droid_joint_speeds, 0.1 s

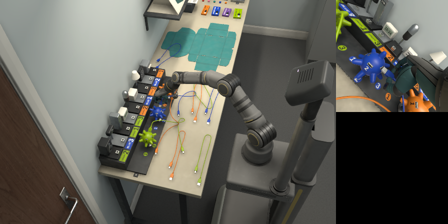R joints 37 49 14 71 25 35 -53, 611 -196 92, 0 8 -100, 99 12 1, 6, tips 15 25 90, 15 50 91, 6 38 54. Torso joints 576. Base. Camera 135 948 1491, 23 -60 -77, -96 -28 -7

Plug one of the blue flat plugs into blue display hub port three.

[0.00, 0.01, 0.01, 0.03, 0.01, -0.03, -0.01, 0.97, 0.000, 0.000, 0.000, 0.000, 0.000, 0.000, 0.000, 0.000, 0.000, 0.000, 0.000, 0.000, 0.00]
